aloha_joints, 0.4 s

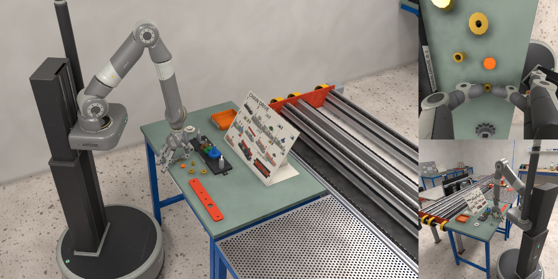R joints -29 38 -15 134 43 14 115, 411 91 11, 0 0 -100, -84 -54 0, 13, tips 0 -20 158, 30 97 177, 0 16 160, -30 98 176. Torso joints 798. Base. Camera 704 -1501 1352, -7 80 -60, 100 9 0
[-0.500, 0.661, -0.255, 2.346, 0.745, 0.249, 2.010, 0.08, 0.000, -0.020, 0.158, 0.030, 0.097, 0.177, 0.000, 0.016, 0.160, -0.030, 0.098, 0.176, 0.798, 0.000, 0.000, 0.000]

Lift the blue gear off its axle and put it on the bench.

[-0.525, 0.645, -0.282, 2.349, 0.728, 0.272, 2.017, 0.12, 0.000, -0.022, 0.158, 0.030, 0.119, 0.162, 0.000, 0.019, 0.160, -0.030, 0.122, 0.159, 0.798, 0.000, 0.000, 0.000]
